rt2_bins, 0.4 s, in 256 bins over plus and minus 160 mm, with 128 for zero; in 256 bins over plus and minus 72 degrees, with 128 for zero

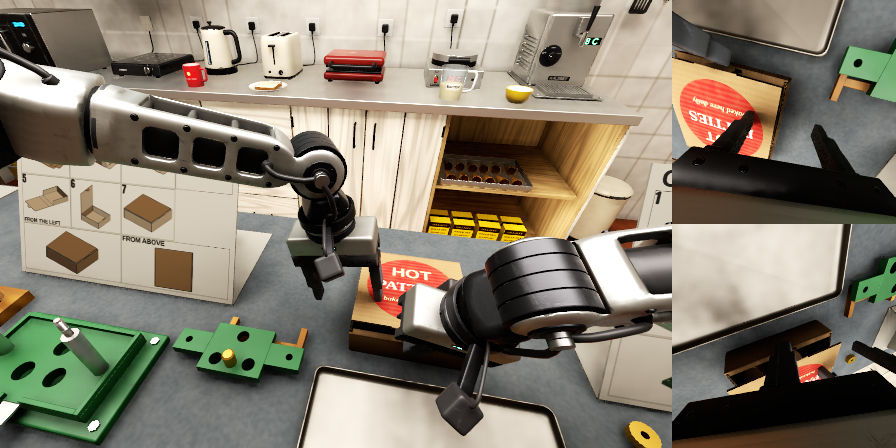R 356 -68 61, 30 27 -91, 4 95 30, 0. L 432 22 68, 1 -20 -98, 10 98 -19, 80. Base. Camera 126 9 428, 79 8 -61, 10 -99 0

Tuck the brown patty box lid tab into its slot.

0 129 128 128 128 128 128 255 128 128 127 128 128 128 70 128 128 128
